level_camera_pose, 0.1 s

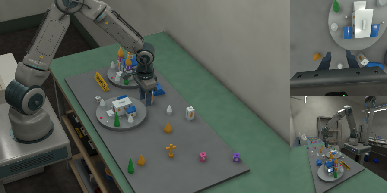R -1 1106 1423, 0 100 0, -45 0 89, 43. Base. Camera 2052, 0 61 79, 100 0 0
R500777606500600500455500589043 B500500500

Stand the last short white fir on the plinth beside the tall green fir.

R512777611500600500455500589043
